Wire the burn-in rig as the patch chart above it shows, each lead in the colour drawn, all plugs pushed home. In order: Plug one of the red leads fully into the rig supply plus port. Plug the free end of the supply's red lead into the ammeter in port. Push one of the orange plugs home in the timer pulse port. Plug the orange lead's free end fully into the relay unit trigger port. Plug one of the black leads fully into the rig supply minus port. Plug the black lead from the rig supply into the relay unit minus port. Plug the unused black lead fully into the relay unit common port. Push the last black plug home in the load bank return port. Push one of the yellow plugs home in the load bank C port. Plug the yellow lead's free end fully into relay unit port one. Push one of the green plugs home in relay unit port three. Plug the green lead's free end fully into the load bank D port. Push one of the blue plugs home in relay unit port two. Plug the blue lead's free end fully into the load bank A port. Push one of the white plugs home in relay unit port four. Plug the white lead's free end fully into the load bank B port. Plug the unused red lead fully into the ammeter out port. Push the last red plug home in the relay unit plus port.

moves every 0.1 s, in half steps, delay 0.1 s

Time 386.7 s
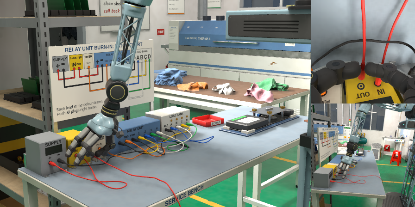C512 R442630623465594504432477431004t500485658i530594676m500512662r470595676e503457608

hold
hold
hold
hold
hold
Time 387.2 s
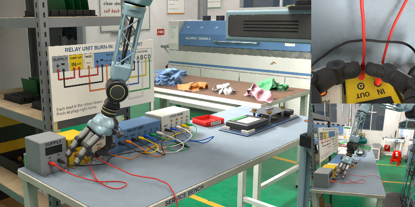C512 R442630623465594504432477431004t500485658i530594676m500512662r470595676e503457608

hold
hold
hold
hold
hold
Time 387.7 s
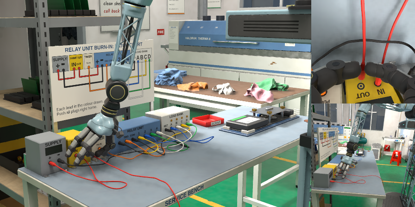C512 R442630623465594504432477431004t500485658i530594676m500512662r470595676e503457608

hold
hold
hold
hold
R500496500
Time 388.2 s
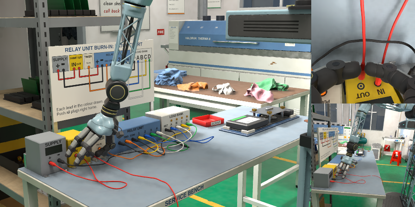C512 R442630623465594504432477431004t500485658i530594676m500512662r470595676e503457608

R504480495
R510458491
R519418482503496503500
R528384477505492504500m500488493
R532362472510482511500
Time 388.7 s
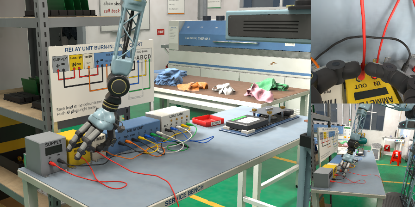C512 R444622622464593504432477430004t500485658i530594676m500512662r470595676e503448605

R536360477518472519500t500507496m500486491
R537360479523462528500t500509495m500484489
R536362483522456534500t500510494m500482488e521402433
R535366489520454539500t500511493m500481487e532418472
R535374496516452542500t500512492m500480487
